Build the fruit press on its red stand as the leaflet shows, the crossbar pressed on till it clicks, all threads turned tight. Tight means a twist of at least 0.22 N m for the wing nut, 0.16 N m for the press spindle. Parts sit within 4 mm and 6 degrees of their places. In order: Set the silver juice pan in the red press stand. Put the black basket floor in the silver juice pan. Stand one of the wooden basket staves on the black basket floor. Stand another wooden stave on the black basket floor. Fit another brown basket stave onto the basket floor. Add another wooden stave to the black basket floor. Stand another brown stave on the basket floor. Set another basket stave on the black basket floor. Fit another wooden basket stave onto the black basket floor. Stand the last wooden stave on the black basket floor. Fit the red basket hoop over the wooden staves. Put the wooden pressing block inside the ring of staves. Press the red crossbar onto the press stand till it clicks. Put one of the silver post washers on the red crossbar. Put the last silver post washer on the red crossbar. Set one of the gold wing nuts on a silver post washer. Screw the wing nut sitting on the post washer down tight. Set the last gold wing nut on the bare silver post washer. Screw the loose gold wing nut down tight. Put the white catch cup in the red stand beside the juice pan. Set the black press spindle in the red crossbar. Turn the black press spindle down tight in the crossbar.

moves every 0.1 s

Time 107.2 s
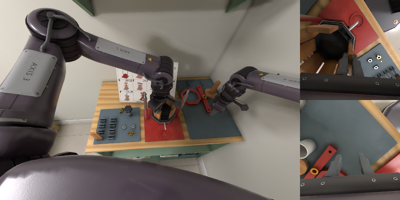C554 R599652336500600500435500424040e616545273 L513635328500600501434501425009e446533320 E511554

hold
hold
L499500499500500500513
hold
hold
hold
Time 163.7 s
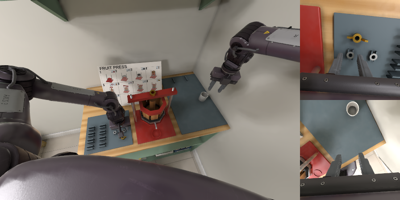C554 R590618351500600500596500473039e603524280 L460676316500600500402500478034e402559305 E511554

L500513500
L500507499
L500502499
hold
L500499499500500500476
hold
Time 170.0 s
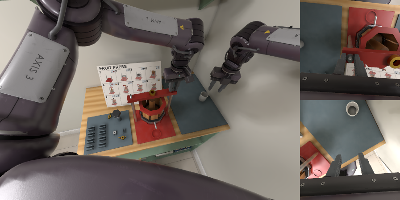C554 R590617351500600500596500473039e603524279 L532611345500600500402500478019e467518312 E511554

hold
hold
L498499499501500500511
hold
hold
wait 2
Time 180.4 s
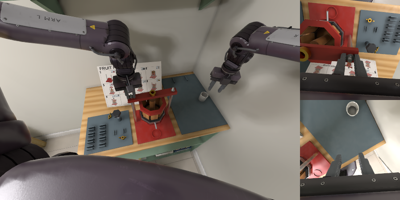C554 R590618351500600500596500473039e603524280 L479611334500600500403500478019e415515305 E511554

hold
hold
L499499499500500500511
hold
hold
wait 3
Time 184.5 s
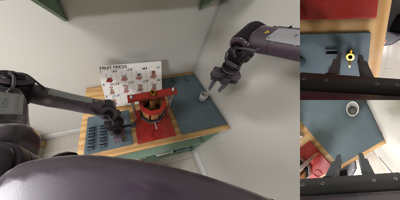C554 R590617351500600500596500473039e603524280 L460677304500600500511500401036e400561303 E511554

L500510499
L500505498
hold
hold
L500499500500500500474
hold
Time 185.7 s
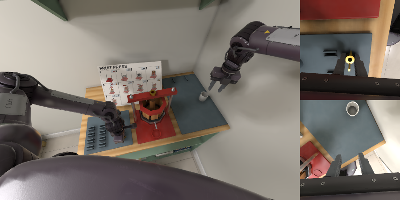C554 R590617351500600500596500473039e603524280 L460679304500600500511500401020e401563303 E511554

L500484499500501500500
L500467499500502500500
L500453499500503500500
L502446499500504500500
L506443502500505500500
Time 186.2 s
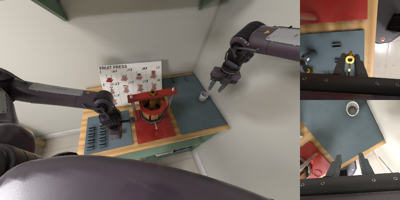C554 R590617351500600500596500473039e603524280 L461657305501600501505501400020e395555300 E511554

L510443505500506501500
Re497501503 L516445508499505501500e511474511
L522447511499505501500e519465516
L529451514500506500500e528456518
L533455516500506500500e534451516
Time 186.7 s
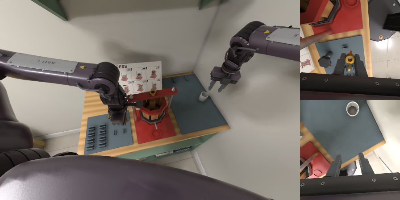C554 R590617351500600500596500473039e603524280 L472628311500600500495500400020e402538304 E511554

L535458517500505500500e537453512
L537460518500505500500e538460509
L538461520500505500500e538468507
L540463521500505500500e540469504
L542468523500505500500e543473503
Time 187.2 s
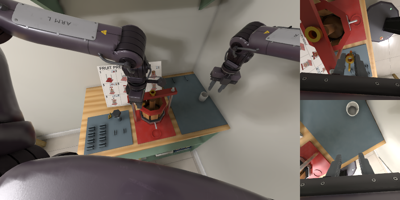C554 R590617351500600500596500473039e603524280 L493607323499600500485500401020e422516308 E511554

L544473525500505499500e545482504
L546480526500505499500
L547487527501505500500
L548494528501505500500
L548499528501505499500
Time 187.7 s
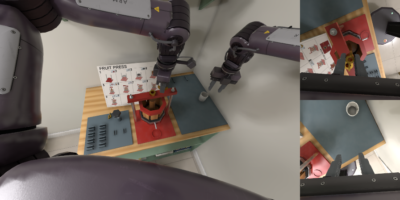C554 R590617351500600500596500473039e603524280 L520600338499600500475499403020e449510311 E511554

L541503524501505499500
L531505519501504500500
L517507512
L506508505
L499505501500500499500
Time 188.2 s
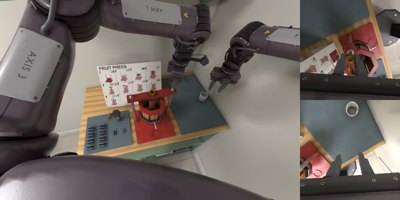C554 R589617351500600500596500473039e602524279 L532603346499600500471500404020e466515310 E511554

hold
L498500499
hold
hold
hold
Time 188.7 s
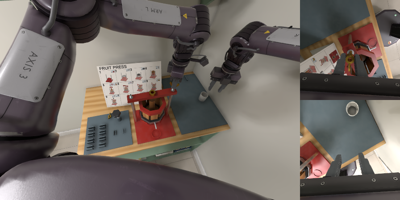C554 R590617351500600500596500473039e603524279 L532603346500600500471500404020e467516311 E511554

L497499498
hold
hold
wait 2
L498500499
hold
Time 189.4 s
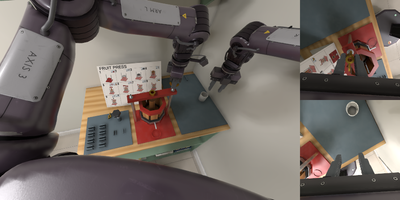C554 R590617351500600500596500473039e603524280 L532604346500600500471500404020e466515311 E511554

L497502498
L498503498499500501500
L498504499
L499504499500500500500
L499504499e502502500
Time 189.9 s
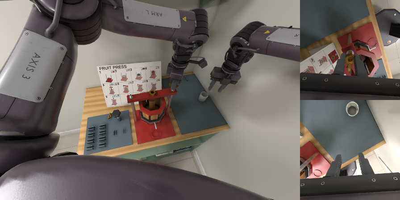C554 R590617351500600500596500473039e603524279 L531606346499600499471499404020e467517311 E511554

L498504498e503502500
L498504498e503503500
L498505499
L499504499
L499502499
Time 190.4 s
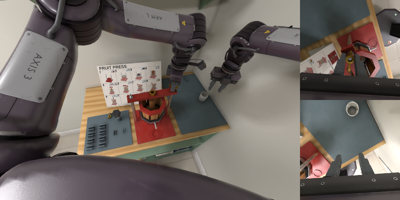C554 R590617351500600500596500473039e603524279 L531608345499600499471499404020e467517311 E511554

hold
hold
L498500499
L498501499500504500500
L498501499500522500500
L498500499501541500500
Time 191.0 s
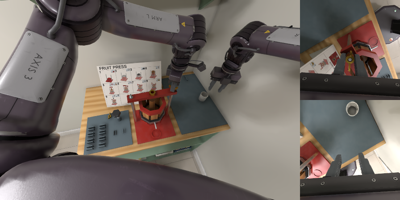C554 R590617351500600500596500473039e603524280 L531609345499600499457499410020e467516311 E511554

L498500499501549500500
L498500499500548500534e508489491
L498500499500530500500
hold
L498500499500501500500
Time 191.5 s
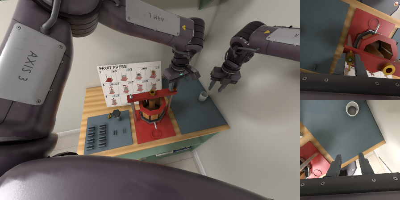C554 R590617351500600500596500473039e603524280 L531609346499600500412499453022e469512308 E511554

hold
hold
hold
hold
L499499499
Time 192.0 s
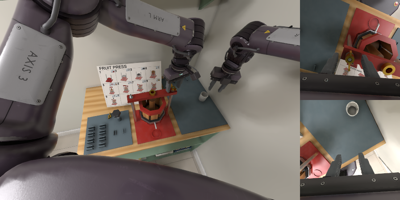C554 R590617351500600500596500473039e603524280 L531609345499600500412499453054e469512308 E511554

hold
hold
hold
L497493486500497499500
L494488473500493498500
L487489473500492499500
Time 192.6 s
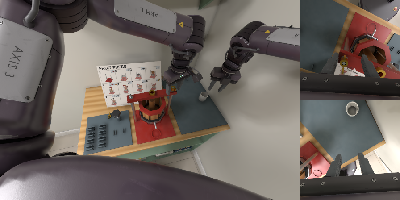C554 R589617351500600500596500473039e602524279 L530606338500600500415500447054e464509308 E511554

L481495479500492500500
L478499489500492500500
L476500499500492500500
L480500511500492500500
L487500518500492500500
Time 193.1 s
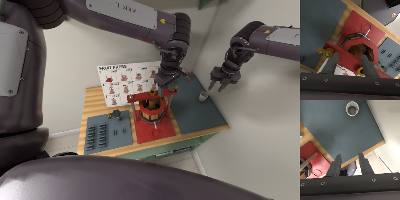C554 R590617351500600500596500473039e603524280 L520605338501600501424501435054e454508309 E511554

L497500521500492501500e511504502
L508499520500492500500e520505501
L519499514500492500500
L524500506500492500500
L525500494501493500500
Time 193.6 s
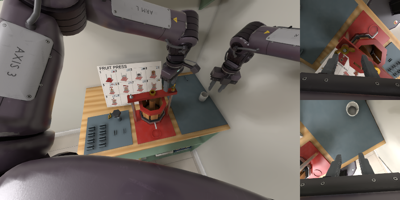C554 R590617351500600500596500473039e603524280 L528606345500600500435499424053e463511310 E511554

L521500484501493500500
L513499476500492499500
L502499472500492499500
L490499475500493500500
L482499481500493500500
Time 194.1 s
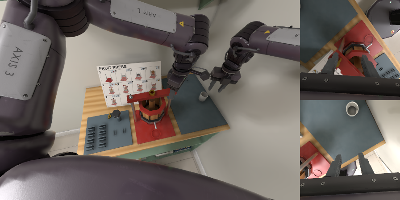C554 R589617351500600500596500473039e602524279 L530606334500600500446500416054e462512310 E511554

L477500491500492500500
L476500502500492500500
L481500513499492500500
L488500520499492500500e500502501
L500500522500492500500
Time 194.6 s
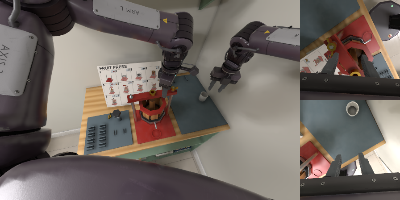C554 R590617351500600500596500473039e603524280 L522606339500600500460500409053e455512312 E511554

L511499520501492500500
L520499513501492501500
L525500505501492500500
L524500494501492500500
L520499484500492500500
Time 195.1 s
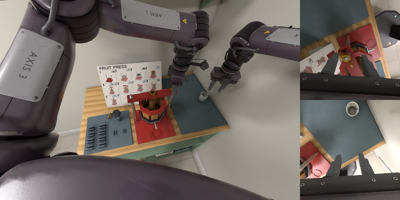C554 R590617351500600500596500473039e603524279 L534606342499600500474500403054e466516311 E511554

L511499476500493499500
L501499474500493499500
L490499477500492500500
L481500482500492500500
L477500492500492500500e481499504
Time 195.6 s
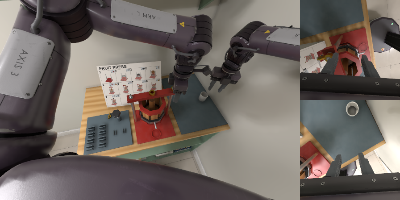C554 R589617351500600500596500473039e602523279 L531606332500600501489501401054e462516312 E511554

L477500504499492500500e484499503
L482500514499492500500
L490500521500492500500
L501500524500492500500
L511500522501492501500
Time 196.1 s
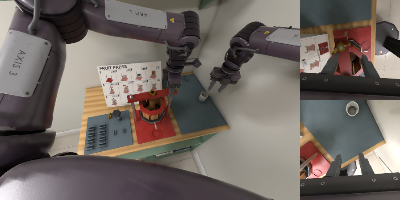C554 R590617351500600500596500473039e603524280 L527606341500600500504500400053e458517314 E511554

L520500513501492500500
L525499503500492500500e531503493
L524499493500492500500e528498490
L520499484501493500500
L510499477501493499500
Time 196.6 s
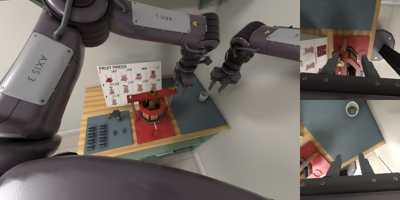C554 R589617351500600500596500473039e602524279 L538606339499600500519501402054e471517310 E511554

L499499474500492499500
L488499478500492500500
L481500485500493500500e484495503
L477500496500492500500e484491500
L476500506499492500500e485495501
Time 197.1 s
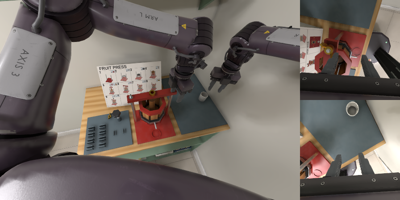C554 R589617351500600500596500473039e603524280 L532607333500600501533501406054e463515312 E511554

L483499516499492500500
L491500523500492500500
L502500524500492500500
L510500522500492500500
L508501515
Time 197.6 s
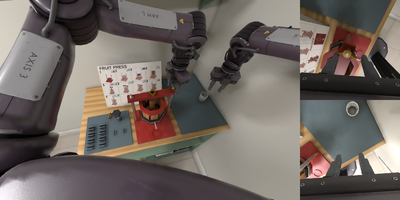C554 R590617351500600500596500473039e603524280 L532607344500600499547499412054e465517312 E511554

L501503508501499500500
L497506502
L497507499
L497505499
L498502499
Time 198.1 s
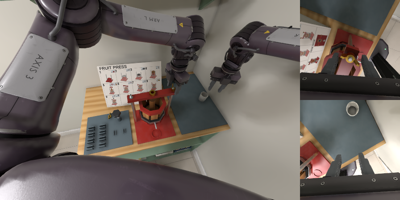C554 R590617351500600500596500473039e603524280 L531610346500600500547500412054e466519313 E511554

hold
L499499498500500500460
L499499499500500500460
L499499499500500500460
hold
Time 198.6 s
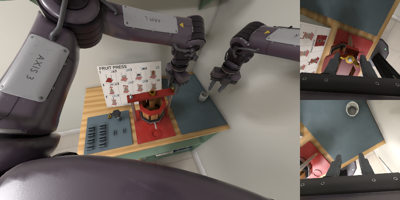C554 R590617351500600500596500473039e603524279 L531610346500600500547500412043e466519313 E511554

L498499498500500500462
hold
hold
hold
hold
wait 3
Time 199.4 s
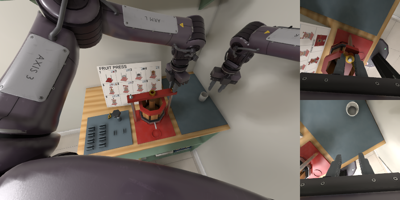C554 R590617351500600500596500473039e603524279 L531610345499600500547500412019e466519313 E511554

L498499499500523500500
L498499499500545500500e507490493
L498499499500553500500
L499499499500554500500e508487490
L499499499500554500500
